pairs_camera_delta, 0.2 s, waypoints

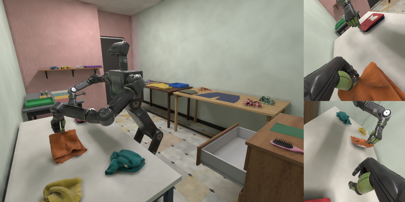R -690 123 1331, 1 96 27, 31 25 -92, 9, tips 15 30 124, 15 64 125, 7 43 74, -10 40 66, -22 39 59. L -614 211 1019, 2 97 26, 66 18 -73, 0, tips 13 -39 124, 21 -51 126, 1 -50 125, -13 -47 122, -27 -49 110. Base. Camera 1370, -2 -96 -27

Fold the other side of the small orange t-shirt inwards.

R: position x=+0 y=+0 z=+0 grip=+1 thumb thumb_x=+0 thumb_y=+0 thumb_z=+0 index index_x=+0 index_y=+1 index_z=+0 middle middle_x=+0 middle_y=+0 middle_z=+0 ring ring_x=+0 ring_y=+0 ring_z=+0 little little_x=+0 little_y=+0 little_z=+0 | L: position x=+8 y=-14 z=-14 rotation rx=+0.0 ry=+0.1 rz=-0.2 grip=+1 thumb thumb_x=+7 thumb_y=-37 thumb_z=-21 index index_x=-2 index_y=+23 index_z=-11 middle middle_x=+3 middle_y=+10 middle_z=-6 ring ring_x=+0 ring_y=+0 ring_z=+0 little little_x=+0 little_y=+0 little_z=+0 | base forward=+0 left=+0 turn_left=+0.0
